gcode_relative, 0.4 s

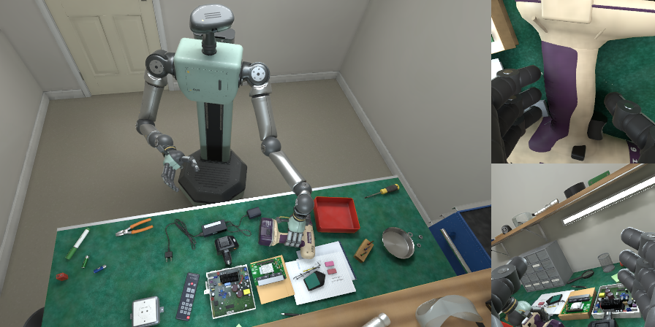R 643 -7 1175, 80 56 21, 60 -72 -36, 91, tips 0 -55 145, 23 53 147, 0 53 147, -23 53 147. L 711 475 854, 27 -4 -96, -96 0 -27, 62, tips 0 41 145, 23 -39 147, 0 -39 147, -23 -39 147. Camera 1168 194 2083, -56 3 -83, -8 99 9

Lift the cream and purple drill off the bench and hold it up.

T1 G91 G1 X0.0 Y0.0 Z0.0 A0.0 B0.0 C0.0 S91.6
T2 G91 G1 X2.3 Y-0.6 Z-8.5 A0.0 B0.0 C0.0 S46.9
T2 M100 (thumb) 0.0 -4.7 0.1
T2 M100 (index) 0.0 5.2 0.0
T2 M100 (middle) 0.0 5.3 0.0
T2 M100 (ring) 0.0 5.3 0.0
